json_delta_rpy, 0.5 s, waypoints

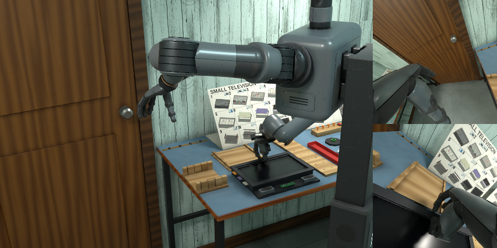R 373 -278 40, -7 3 -100, 74 -67 -7, 4, tips 17 32 109, 25 59 110, 6 45 63, -14 43 57. L 529 199 386, 0 1 -100, -100 0 0, 96, tips 17 13 122, 29 -106 123, 6 -107 125, -18 -107 121. Base. Camera -432 1309 968, 56 -73 -39, -81 -59 -5

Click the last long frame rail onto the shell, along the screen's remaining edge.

{"right": {"position": {"x": -4.7, "y": 1.2, "z": -0.1}, "grip": 0.00, "thumb": {"thumb_x": 4.1, "thumb_y": 24.0, "thumb_z": -16.0}, "index": {"index_x": -2.0, "index_y": -21.4, "index_z": -15.7}, "middle": {"middle_x": 0.0, "middle_y": 0.0, "middle_z": 0.4}, "ring": {"ring_x": 0.1, "ring_y": 0.2, "ring_z": 0.7}}, "left": {"position": {"x": 0.9, "y": -0.5, "z": -0.3}}}
